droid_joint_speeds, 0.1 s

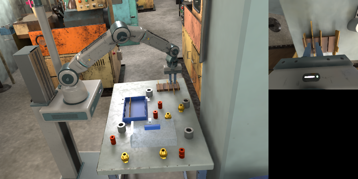R joints -9 53 14 74 -15 55 113, 657 190 59, 0 -1 -100, -100 -6 0, 16. Torso joints 566. Base. Camera 598 -1079 796, -14 84 -52, 99 9 -11

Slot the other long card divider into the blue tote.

[-0.02, 0.09, -0.03, 0.02, -0.01, -0.11, 0.01, 0.85, 0.000, 0.000, 0.000, 0.00]
